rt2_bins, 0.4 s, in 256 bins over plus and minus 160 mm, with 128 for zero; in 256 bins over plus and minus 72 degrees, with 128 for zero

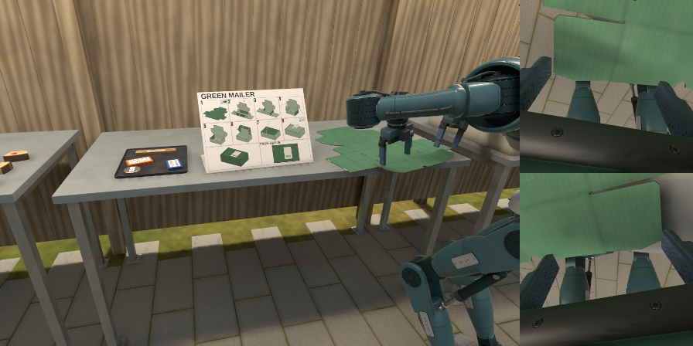R 334 -134 61, 1 19 -98, -5 -98 -19, 110. L 345 153 60, -2 -18 -98, -5 -98 18, 110. Base. Camera -339 1105 475, 79 -44 -42, -48 -87 1

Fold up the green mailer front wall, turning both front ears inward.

0 128 119 129 138 127 128 0 129 138 129 117 128 128 0 128 128 128
